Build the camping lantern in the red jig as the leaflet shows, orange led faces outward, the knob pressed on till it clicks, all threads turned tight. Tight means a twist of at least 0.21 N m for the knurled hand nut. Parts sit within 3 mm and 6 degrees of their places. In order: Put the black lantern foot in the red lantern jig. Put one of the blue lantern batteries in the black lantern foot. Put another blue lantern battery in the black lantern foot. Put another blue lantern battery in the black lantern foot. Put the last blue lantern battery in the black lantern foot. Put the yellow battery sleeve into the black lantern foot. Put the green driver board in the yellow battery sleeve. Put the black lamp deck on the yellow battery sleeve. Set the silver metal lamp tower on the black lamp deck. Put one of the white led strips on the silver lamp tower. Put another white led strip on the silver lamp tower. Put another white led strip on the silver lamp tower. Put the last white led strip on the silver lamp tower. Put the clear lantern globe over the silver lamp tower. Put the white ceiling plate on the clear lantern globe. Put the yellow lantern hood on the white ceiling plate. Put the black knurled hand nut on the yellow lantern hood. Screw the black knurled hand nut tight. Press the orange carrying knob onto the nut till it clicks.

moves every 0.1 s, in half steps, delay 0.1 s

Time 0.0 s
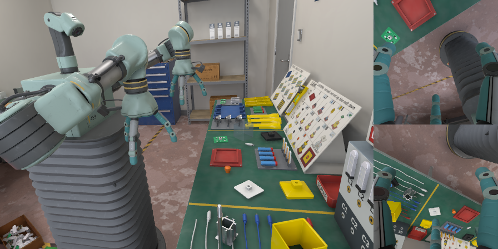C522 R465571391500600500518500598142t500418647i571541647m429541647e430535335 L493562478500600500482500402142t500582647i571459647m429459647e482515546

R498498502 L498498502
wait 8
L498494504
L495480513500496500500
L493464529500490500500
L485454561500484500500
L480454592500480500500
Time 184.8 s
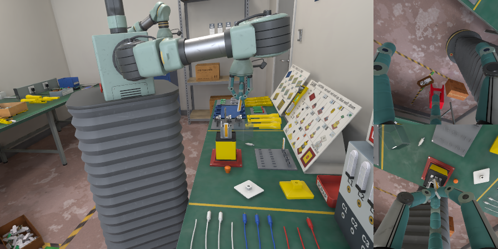C522 R547565473498599511476510403002t500492646i510506647m493503645e548508396 L466529599500600500576500435142t500582647i571459647m429459647e405503611

R458542500505416490500
R470554499505426492500
R482558498505448494500
R490554499502470496500
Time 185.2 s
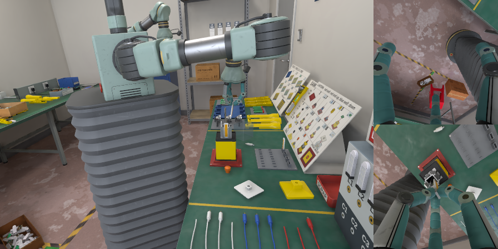C522 R539572473498599513525513404002t500492646i510506647m493503645e548510396 L466529599500600500576500435142t500582647i571459647m429459647e405503611

R496536498
R498518498
hold
hold
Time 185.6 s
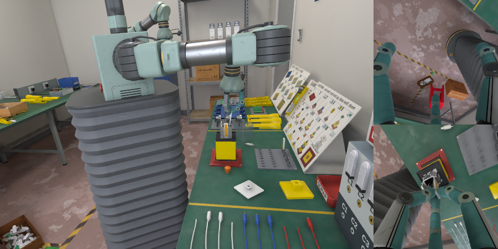C522 R538579473498599513538513408002t500492646i510506647m493503645e548514396 L467529599500600500576500435142t500582647i571459647m429459647e405503611

Rm507500497
hold
R498498496500498498500
R498498496501494492500
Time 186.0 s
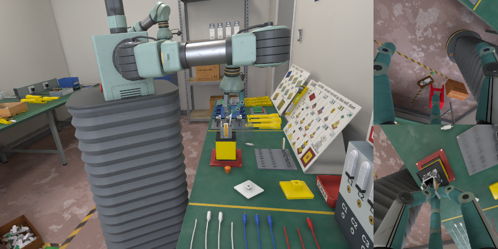C522 R538579473498599513538513408002t500492646i510506647m493504645e548514396 L466529599500600500576500435142t500582647i571459647m429459647e405503611

R498498498501492490500
R498498498501492492500i491492494
hold
hold
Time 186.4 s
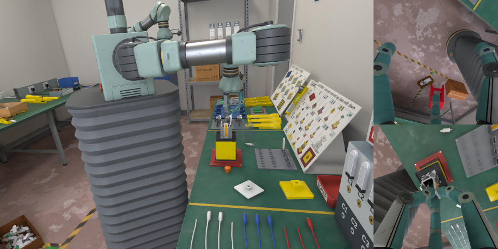C522 R538579473501599514541512410002t500492646i510506647m493504645e548514396 L466529599500600500576500435142t500582647i571459647m429459647e405503611

hold
R498500496500502500500
R498502496500504500500
R498506496
R499506494
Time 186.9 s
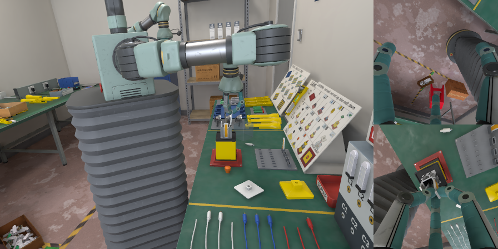C522 R538579473502599514541512410002t500492646i510506647m493504645e548514396 L466529599500600500576500435142t500582647i571459647m429459647e405503611

R497506494
R497506494
R496506496498500500500
R496508500494500499500
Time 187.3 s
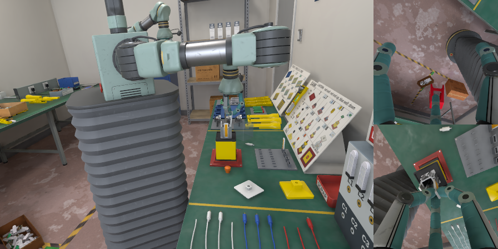C522 R538581473502599513541512409002t500492646i510506647m493504645e548515396 L466529599500600500576500435142t500582647i571459647m429459647e405503611

R496508504492500499500
R495510508490500501500
R497510506490500501500
R495510506492500501500
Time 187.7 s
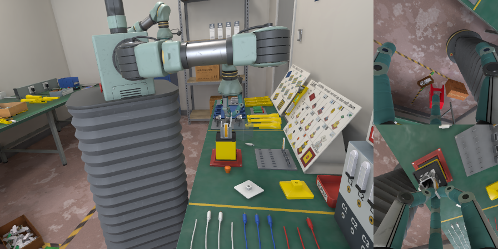C522 R538583473502600510541508409002t500492646i510506646m493504645e549515399 L466529599500600500576500435142t500582647i571459647m429459647e405503611

R496510502492500501500
R496512504494500501500
R496512502494500501500
R496512502494500501500
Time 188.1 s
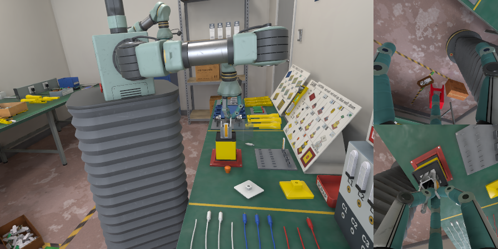C522 R537585474501600505541504409002t500492646i510506646m493504645e550515403 L466529599500600500576500435142t500582647i571459647m429459647e405503611

R496512502
R498512500
R498512498
R498512496m507501497
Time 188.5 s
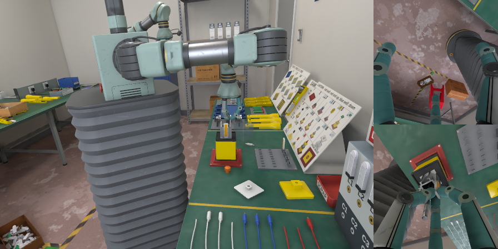C522 R537587475501600502541501409002t500492646i510506646m493504645e551516406 L466529599500600500576500435142t500582647i571459647m429459647e405503611

R498514496
R498514498
R498510498
hold
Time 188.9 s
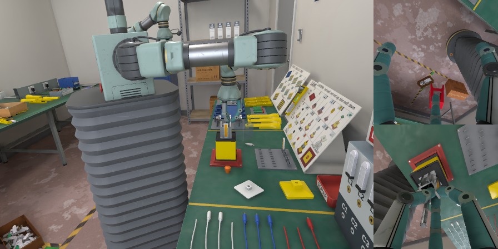C522 R537590475501600502541501409002t500492646i510506646m493504645e551517406 L466529599500600500576500435142t500582647i571459647m429459647e405503611

R498500498
hold
hold
Rt500503498i495496497m503500499
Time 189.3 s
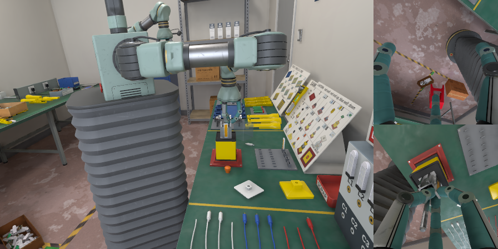C522 R537591475501600502541501409002t500492646i510506646m493504645e551518406 L466529599500600500576500435142t500582647i571459647m429459647e405503611

Rt500501500i499500500m501500500
Rt500498500i501501500m499501500
Rt500497500i502501500m498502500
Rm498502500
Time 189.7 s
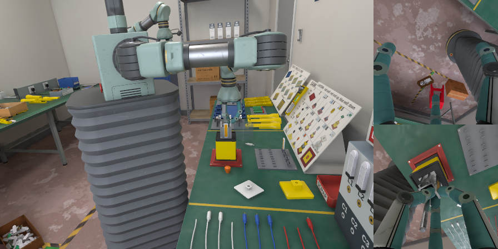C522 R537591475501600502541501409004t500491646i511507647m492504645e551518406 L466529599500600500576500435142t500582647i571459647m429459647e405503611

Rt500498500
Ri501500500m498502500
hold
hold
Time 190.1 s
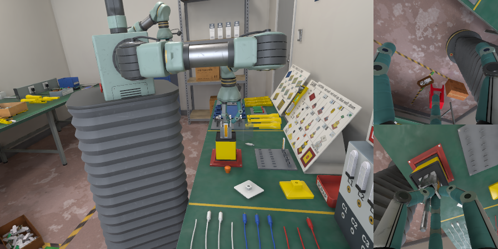C522 R537591475501600502541501409008t500489646i512508647m491505645e551518406 L466529599500600500576500435142t500582647i571459647m429459647e405503611

hold
Rm498501501
R500486498
R500462498
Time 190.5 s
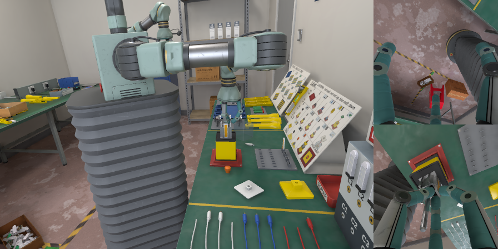C522 R537591475501600502541501409009t500489646i513508647m490506645e551518406 L466529599500600500576500435142t500582647i571459647m429459647e405503611

R500428498
R498398498t500498501m500500501
R514390498500490500500t500496501i501501500m498501501
R542400498498472500500t500496501
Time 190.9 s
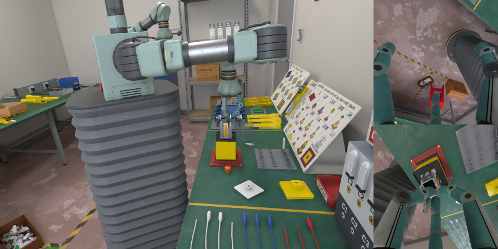C522 R537582475501600502541501409011t500488646i513508647m489507646e550512405 L467529599500600500576500435142t500582647i571459647m429459647e405503611

R582434501498454502500t500497500m498501500
R620474505498440500500i501500500
R646512505498436500500t500499500
R656536507500438500500m499501501
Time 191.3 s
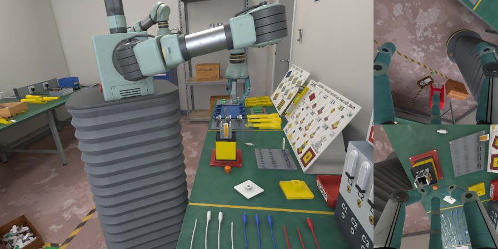C522 R548569475500600501559501419015t500484647i514508647m487508646e549502405 L466529599500600500576500435142t500582647i571459647m429459647e405503611

R654554504500440500500
R648566504500442498500
R642580503500444496500
R632594504498444496500
